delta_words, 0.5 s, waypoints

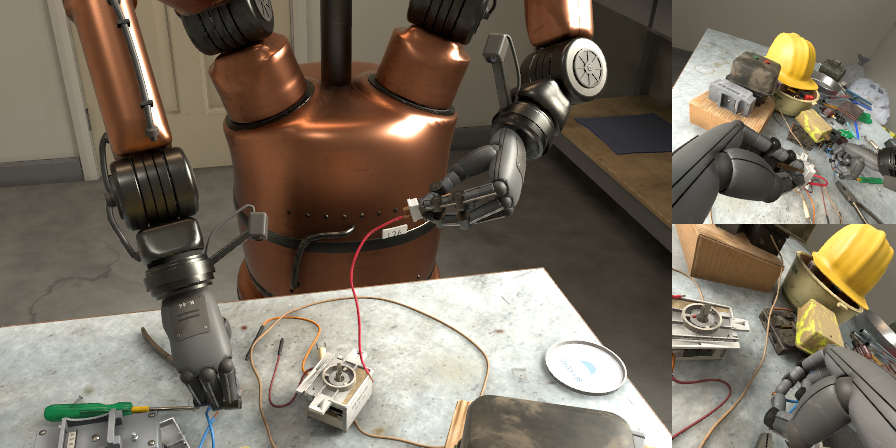R -100 490 490, 20 98 5, 21 0 -98, 0, tips 15 32 90, 16 43 92, 5 37 56, -8 35 50. L 93 339 602, -91 40 -11, -23 -24 94, 0, tips 13 -34 104, 21 -44 106, 5 -43 105, -8 -36 48. Camera 519, 0 51 86, 100 0 0

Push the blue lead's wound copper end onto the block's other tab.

R left 1 up 36 away 5 tipaway 2 cw 2 tipright 1 open 1t500502499i500498499m500500500r500500500 L right 0t501493497i499503499m500504498r500500500
